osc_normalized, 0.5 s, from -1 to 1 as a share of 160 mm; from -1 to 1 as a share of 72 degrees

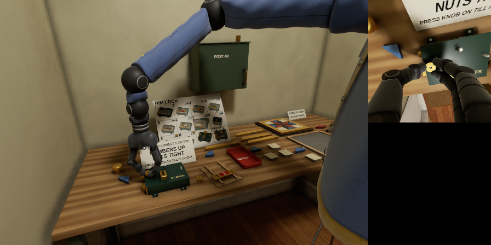R 709 89 64, 0 -1 -100, -71 -71 1, 11, tips 0 -19 175, 15 16 178, -15 14 177. Base. Camera 160 427 484, 66 -68 -34, -73 -68 -5

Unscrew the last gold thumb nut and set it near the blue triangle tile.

[-0.010, 0.000, -0.001, -0.004, 0.002, 0.760, 1.00, 0.000, 0.000, 0.000, 0.000, -0.008, -0.002, 0.000, -0.007, 0.000, 0.000, 0.000, 0.000]
